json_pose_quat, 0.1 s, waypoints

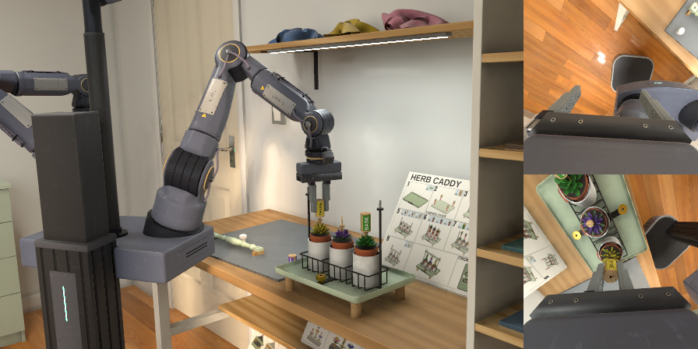R 176 -526 219, 0 0 -100, -63 77 0, 23. L 221 269 338, 0 0 -100, 0 -100 0, 110. Base. Camera -1239 -980 564, 90 39 -17, 39 -92 -4
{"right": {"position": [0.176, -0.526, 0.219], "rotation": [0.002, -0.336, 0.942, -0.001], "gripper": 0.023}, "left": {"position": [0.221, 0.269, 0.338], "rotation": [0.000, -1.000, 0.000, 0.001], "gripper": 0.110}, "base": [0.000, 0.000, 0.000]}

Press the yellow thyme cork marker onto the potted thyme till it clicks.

{"right": {"position": [0.176, -0.526, 0.212], "rotation": [0.002, -0.338, 0.941, 0.001], "gripper": 0.000}, "left": {"position": [0.221, 0.270, 0.338]}}
